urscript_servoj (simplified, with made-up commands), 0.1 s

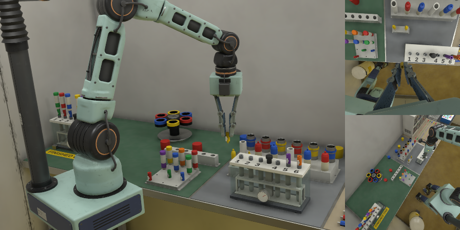R joints -6 15 -23 106 7 61 -54, 455 -101 1098, -1 0 -100, 57 -82 -1, 11. Torso joints 408. Base. Camera -589 -1055 1640, 62 72 -32, 74 -67 -7
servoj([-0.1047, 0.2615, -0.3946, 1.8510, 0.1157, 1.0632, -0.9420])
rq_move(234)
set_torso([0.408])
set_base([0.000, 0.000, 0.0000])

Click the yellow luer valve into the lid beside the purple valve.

servoj([-0.0082, 0.3406, -0.4066, 1.7202, 0.1479, 1.1145, -1.0592])
rq_move(255)
